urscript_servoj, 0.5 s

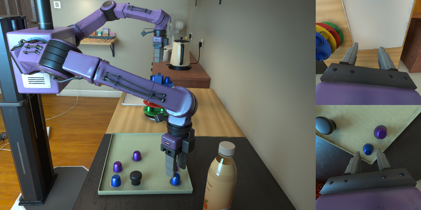R joints 110 54 41 55 95 85 -167, 568 -545 55, 1 0 -100, 72 70 0, 42. L joints 129 25 54 79 -22 -99 50, 564 154 236, 0 0 -100, 35 94 0, 56. Torso joints 647. Base. Camera 457 -1099 490, 8 92 -38, 100 -7 3
servoj([1.9215, 0.9416, 0.7149, 0.9601, 1.6597, 1.4753, -2.9223]) # right
rq_move(140) # right
servoj([2.2520, 0.4421, 0.9358, 1.3784, -0.3790, -1.7354, 0.8721]) # left
rq_move(104) # left
set_torso([0.647])
set_base([0.000, 0.000, 0.0000])

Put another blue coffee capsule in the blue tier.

servoj([1.8375, 0.9243, 0.7389, 0.9170, 1.6951, 1.4236, -2.9233]) # right
set_base([0.000, 0.000, -0.0002])
